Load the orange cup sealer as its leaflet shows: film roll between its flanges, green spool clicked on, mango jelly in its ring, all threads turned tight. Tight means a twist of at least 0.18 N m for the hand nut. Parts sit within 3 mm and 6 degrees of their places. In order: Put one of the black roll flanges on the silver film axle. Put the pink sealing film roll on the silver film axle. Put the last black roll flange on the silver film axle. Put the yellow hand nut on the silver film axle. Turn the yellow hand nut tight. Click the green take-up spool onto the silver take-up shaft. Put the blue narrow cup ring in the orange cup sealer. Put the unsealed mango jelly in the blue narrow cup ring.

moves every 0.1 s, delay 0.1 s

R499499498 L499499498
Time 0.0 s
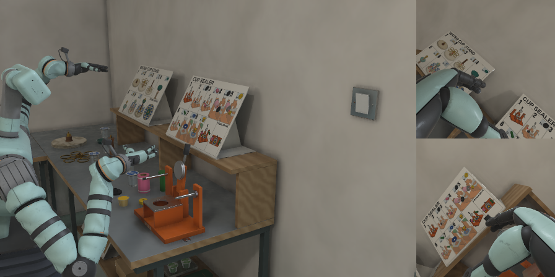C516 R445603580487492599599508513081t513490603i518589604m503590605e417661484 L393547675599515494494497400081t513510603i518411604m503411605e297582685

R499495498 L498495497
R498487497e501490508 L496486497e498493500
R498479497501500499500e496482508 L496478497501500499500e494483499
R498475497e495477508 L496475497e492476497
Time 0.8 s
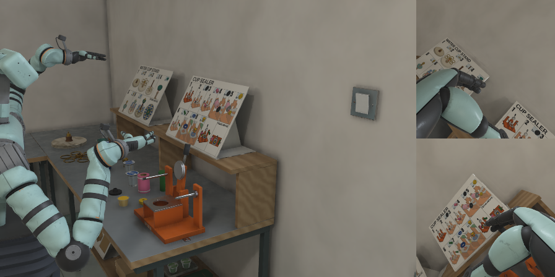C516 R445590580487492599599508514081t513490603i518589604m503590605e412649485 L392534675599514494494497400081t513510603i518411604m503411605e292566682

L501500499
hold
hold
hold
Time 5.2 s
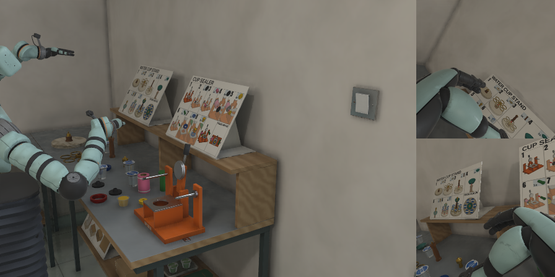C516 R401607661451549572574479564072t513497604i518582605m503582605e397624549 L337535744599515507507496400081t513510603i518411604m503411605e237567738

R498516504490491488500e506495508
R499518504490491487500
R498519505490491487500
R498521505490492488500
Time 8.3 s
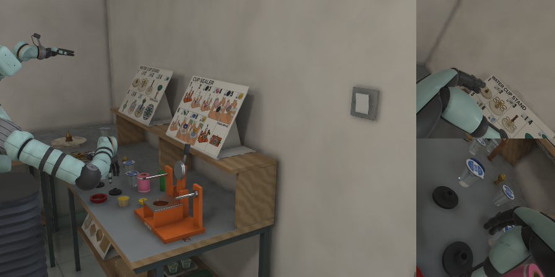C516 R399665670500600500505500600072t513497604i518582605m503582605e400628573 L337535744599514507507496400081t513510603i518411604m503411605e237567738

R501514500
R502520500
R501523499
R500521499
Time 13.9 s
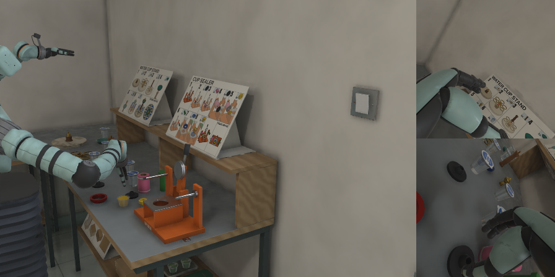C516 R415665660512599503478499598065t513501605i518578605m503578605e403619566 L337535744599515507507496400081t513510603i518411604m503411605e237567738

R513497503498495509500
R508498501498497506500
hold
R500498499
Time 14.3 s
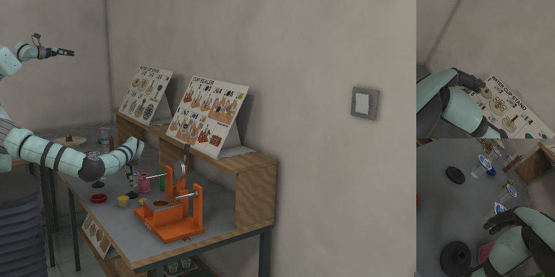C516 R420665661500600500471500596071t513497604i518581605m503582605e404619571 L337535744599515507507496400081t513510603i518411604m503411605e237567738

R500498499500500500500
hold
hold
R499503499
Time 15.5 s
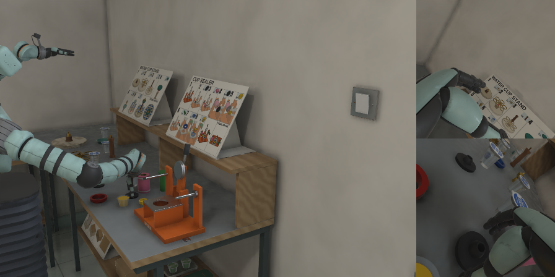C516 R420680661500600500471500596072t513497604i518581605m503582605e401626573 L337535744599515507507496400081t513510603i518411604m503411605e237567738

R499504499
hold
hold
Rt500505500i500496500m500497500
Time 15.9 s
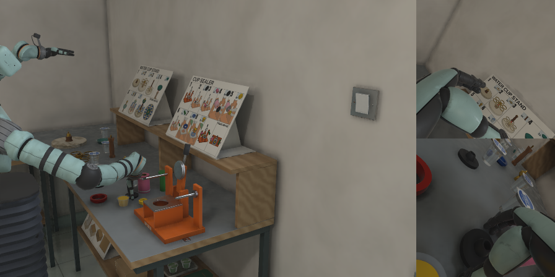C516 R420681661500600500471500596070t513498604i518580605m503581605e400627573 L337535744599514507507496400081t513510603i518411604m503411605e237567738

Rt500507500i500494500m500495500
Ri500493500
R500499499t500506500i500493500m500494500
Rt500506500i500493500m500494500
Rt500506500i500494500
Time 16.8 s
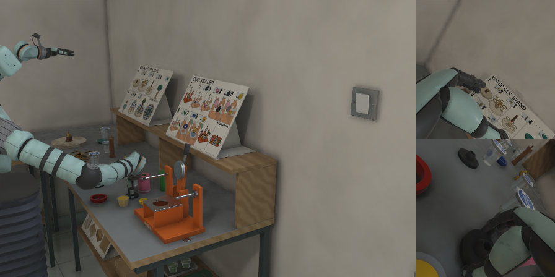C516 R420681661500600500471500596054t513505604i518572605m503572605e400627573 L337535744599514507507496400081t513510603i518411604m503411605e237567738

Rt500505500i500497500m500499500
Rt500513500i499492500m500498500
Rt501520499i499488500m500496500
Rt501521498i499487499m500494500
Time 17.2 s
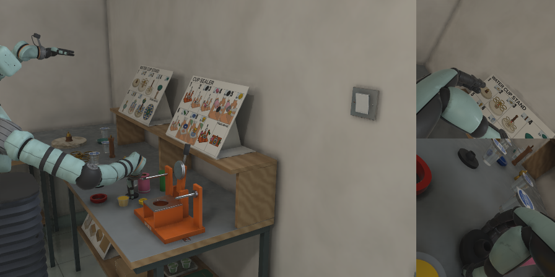C516 R420681661500600500471500596051t513507604i518571605m503571605e400627573 L337535744599514507507496400081t513510603i518411604m503411605e237567738

Rt501521497i499486498m501493499
Rm501492499
hold
Ri500486499
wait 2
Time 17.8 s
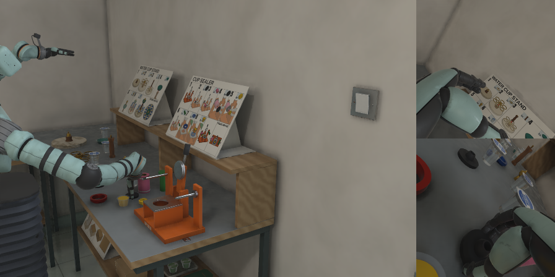C516 R420681661500600500471500596050t513508604i518570605m503571605e400627573 L337535744599515507507496400081t513510603i518411604m503411605e237567738

R499496499
R499492499
R500484499
R499477498501500499500
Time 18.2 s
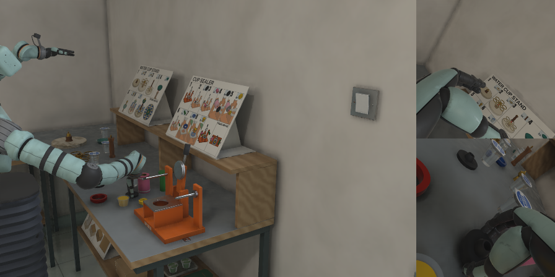C516 R420678661500600500471500596050t513508604i519570605m504571605e401625573 L337535744599515507507496400081t513510603i518411604m503411605e237567738

R499473494503500497500
R500471490504500494500
R500472485506501490500
R500475481509501487500
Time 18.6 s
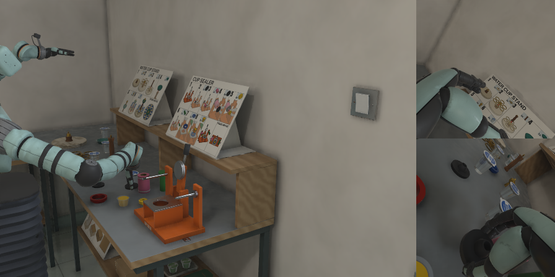C516 R420666657510599506472497596050t513508604i519570605m504571605e402621564 L337535744599514507507496400081t513510603i518411604m503411605e237568738

R500476478510500486500
R501476478510501486500
R501477478510501486500
R501478478510501486500
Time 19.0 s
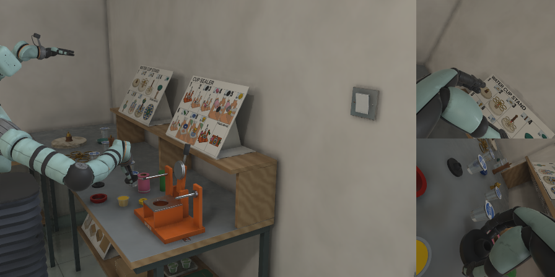C516 R422654647534591524471486595050t513508604i519570605m504571605e399618547 L337535744599514507507496400081t513510603i518411604m503411605e237568738

R501480478510501485500
R501482478510501485500
R501485478510501485500
R501488479510501485500
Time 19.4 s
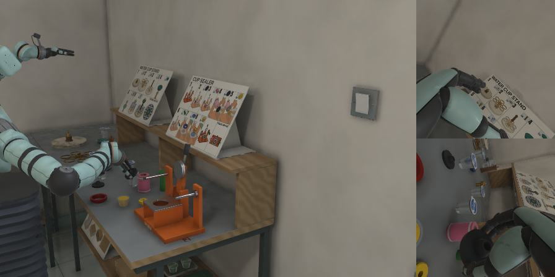C516 R423647639551578535469479593050t513508604i519570605m504571605e391616532 L337535744599514507507496400081t513510603i518411604m503411605e237568738

R501490479510501485500
R501493479510501485500
R501496479510501485500
R502499478510502485500
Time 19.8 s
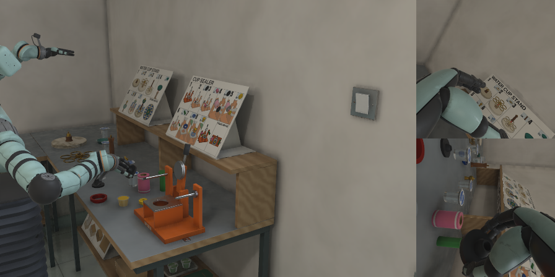C516 R425644630567559545464472589050t513508604i519570605m504571605e381619521 L337535744599514507507496400081t513510603i518411604m503411605e237567738

R502502478510502485500
R502504479510502485500
R503506479510502485500
R503507479510502484500
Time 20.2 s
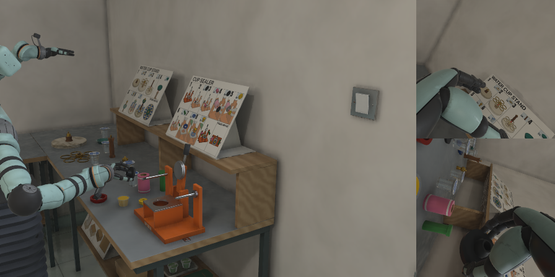C516 R426644621578535551459466585050t513508604i519570605m504571605e370624515 L337535744599515507507496400081t513510603i518411604m503411605e237567738

R503507479510502484500
R503506480510501485500
R504505483509501487500
R506504488507501489500
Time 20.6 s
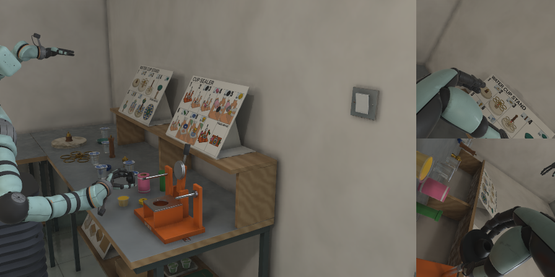C516 R429647612584506553452463580050t513508604i519570605m504571605e363629513 L337535744599515507507497400081t513510603i518411604m503411605e237567738

R510502496505501493500
R513500502503501497500
R511499504
R507498504500500499500
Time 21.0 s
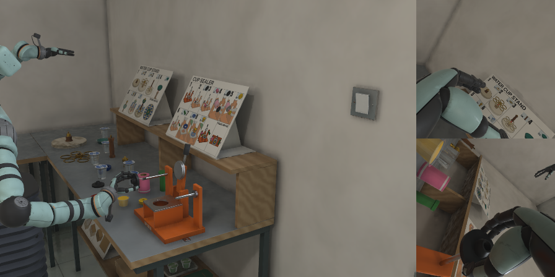C516 R434647613585500553451462579050t513508604i519570605m504571605e365633516 L338535744599515507507496400081t513510603i518411604m503411605e237567738

hold
hold
R499499500
hold
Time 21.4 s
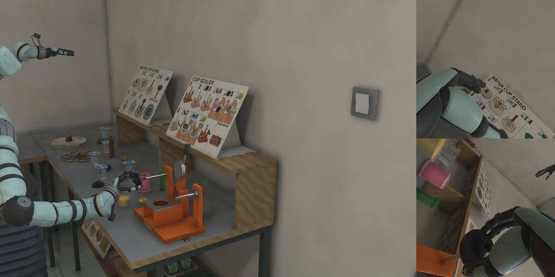C516 R435647614585499553451463579050t513508604i519570605m504571605e365633517 L337535744599515507507497400081t513510603i518411604m503411605e237567738

hold
R500498501
R501498502
R503499503499500501500
R506499504
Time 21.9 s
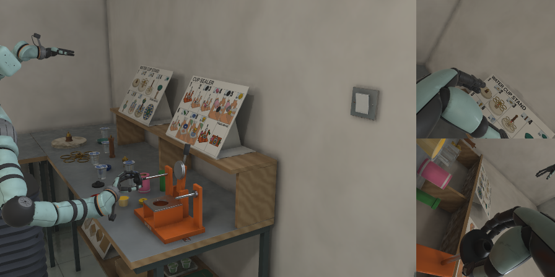C516 R435647615585500553451463579050t513508604i519570605m504571605e367633518 L337535744599515507507496400081t513510603i518411604m503411605e237567738

R508498505
R509498506
R513498508
R517499510
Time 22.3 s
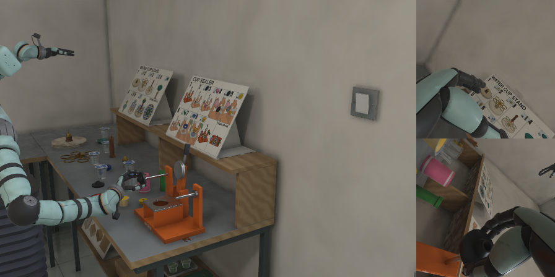C516 R439647617585501553451463579050t513508604i519570605m504571605e371634521 L337535744599515507507496400081t513510603i518411604m503411605e237567738

R519498512
R520498512
R516499509
R511498506
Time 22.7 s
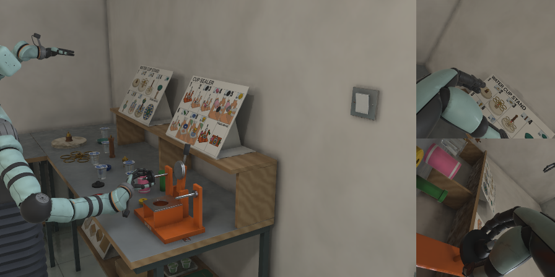C516 R448647623585500553451463579050t513508604i519570605m504571605e377634528 L338535744599515507507496400081t513510603i518411604m503411605e237567738

R506498504
R503499502
hold
Rt503521498m500493499
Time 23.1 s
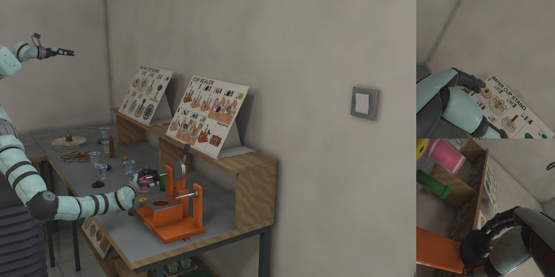C516 R451647625585501553451463579050t513508604i519570605m504571605e379634530 L337535744599515507507497400081t513510603i518411604m503411605e237567738

hold
hold
Rt501511499i499493499m500496499
Rt499500500i501500500m501500500
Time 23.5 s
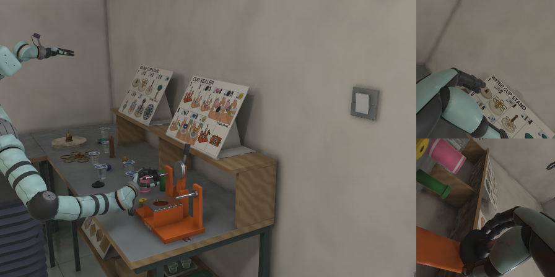C516 R451647625585501553451463579050t513507605i518570605m503571605e379634530 L337535744599515507507496400081t513510603i518411604m503411605e237567738

Rt499499500i500501500m500501500
Rt500499500i500501500m500502500
Rt500499500i500502500m500502500
Rt500498500i500503500m500503500
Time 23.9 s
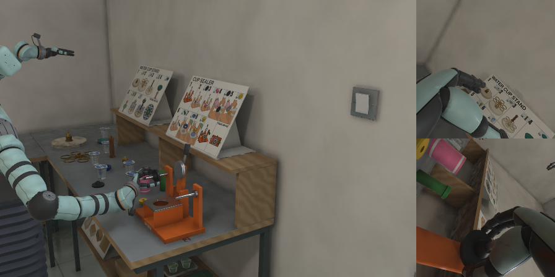C516 R451647625585501553451463579054t512505605i519572605m503573605e379634530 L337535744599515507507496400081t513510603i518411604m503411605e237567738

Rt500495500i500505500m500504500
Rt500496500
Rt500498500i499502500
Ri499501500m500501500
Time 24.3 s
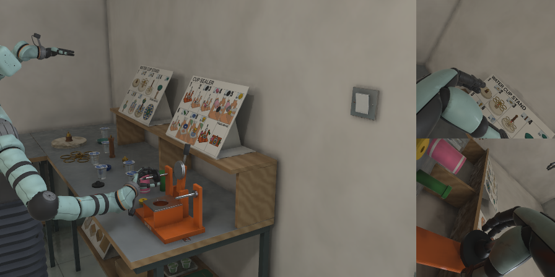C516 R451647625585501553451463579063t512501605i519577605m503576605e379634530 L337535744599515507507496400081t513510603i518411604m503411605e237567738

R498498499
R496498498
R495498496
R493498495499499502500
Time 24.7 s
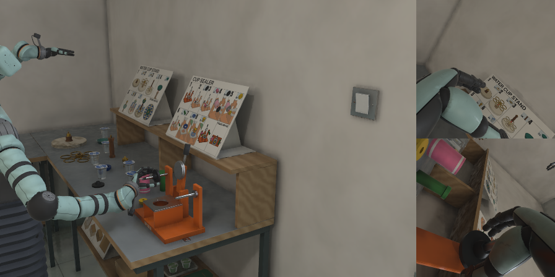C516 R450647624585501553451463579063t512501605i518577605m503577605e378634529 L337535744599515507507496400081t513510603i518411604m503411605e237567738

R493498496497496505500t500505500i500495500m500494500
R496497497496494507500t500511500i500489500m500489500
R498497498495492508500t500511500i500488500m500488500
R498497498494491509500t500511500i500490500m500495500
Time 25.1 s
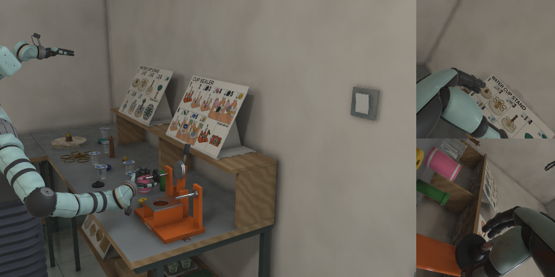C516 R448647623581510558449463578049t512508605i518570605m503569605e382625525 L337535744599514507507497400081t513510603i518411604m503411605e237567738

R499497498493491510500t500503500i500495500m500495500
R499497498493491510500t500503500i500497500
R499497498493492509500t500501500i500498500m500499500
R500497498493492509500t501508499i500494499m500498500
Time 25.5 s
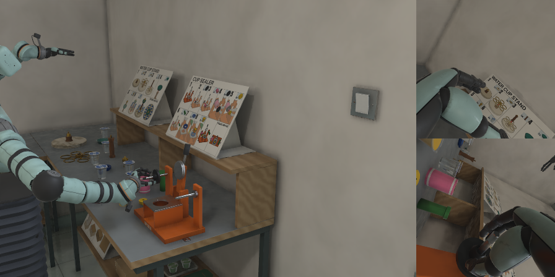C516 R447647622568530567444463574035t512515605i518562605m503563605e388611525 L337535744599515507507497400081t513510603i518411604m503411605e237567738

R500497498494491510500t500502500i500499500m500499500
R501497499494492509500i500502500
R503497501495494507500
R506498503496496505500
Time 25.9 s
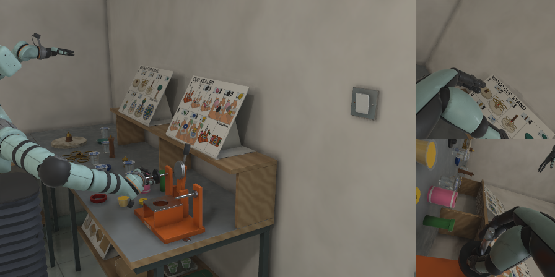C516 R448647622557543570440462571032t513517605i518561605m503562605e393603529 L337535744599515507507497400081t513510603i518411604m503411605e237567738

R509498505497497503500
R512498508
R515498509500500500500
R515498509
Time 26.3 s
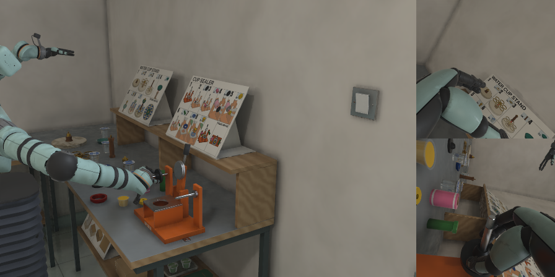C516 R452647625552547571439462570033t513517605i518562605m503562605e397604535 L337535744599515507507496400081t513510603i518411604m503411605e237567738

R513498508
R510498506
R506499504
R503498502
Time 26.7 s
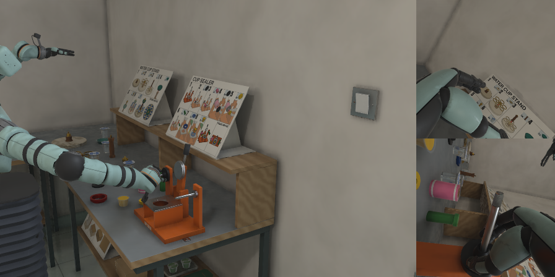C516 R458647628552547571439462570032t514517605i518562605m503562605e399605539 L337535744599515507507496400081t513510603i518411604m503411605e237567738

hold
hold
Rt496498500
hold
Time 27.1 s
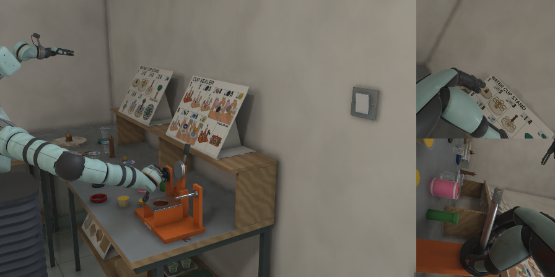C516 R458647628553547571440462570032t515518604i518562605m503562605e399605540 L337535744599514507507497400081t513510603i518411604m503411605e237567738

Rt495497500
R501499501
R499498499t494497500
R496495495
R491491489
R486487484t499499500
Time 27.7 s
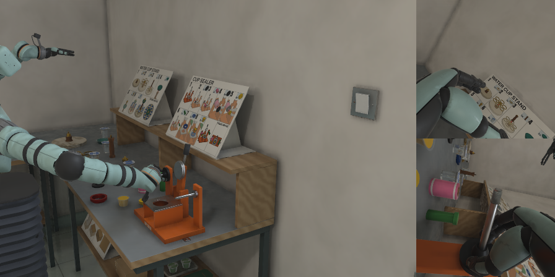C516 R457646627553547571440462570034t510516604i518562605m503562605e398604537 L338535744599515507507496400081t513510603i518411604m503411605e237567738

R483485480t502501500e491483482
R485486482t503501500
R489490487
R494494493
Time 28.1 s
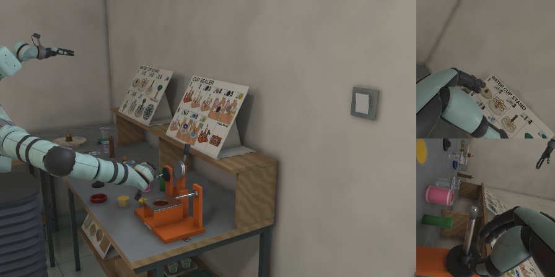C516 R452641619553547571440462570034t512516604i518562605m503562605e393597529 L337535744599514507507497400081t513510603i518411604m503411605e237567738

R497497498
hold
hold
hold
